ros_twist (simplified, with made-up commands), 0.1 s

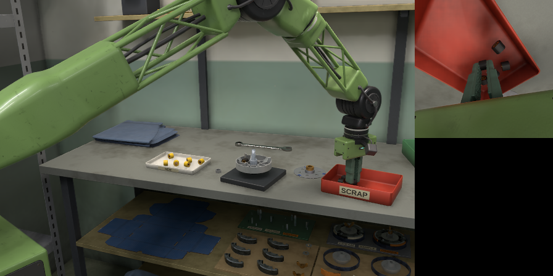R 1014 -266 16, -1 0 -100, -93 37 1, 13. Base. Camera -60 -734 511, 69 66 -30, 68 -73 -4

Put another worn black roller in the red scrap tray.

twist: {linear: {x: 0.007, y: 0.000, z: -0.009}, angular: {x: 0.00, y: 0.00, z: 0.00}}
gripper: {position: 0.000}
cmd_vel: {linear: {x: 0.000, y: 0.000}, angular: {z: 0.00}}
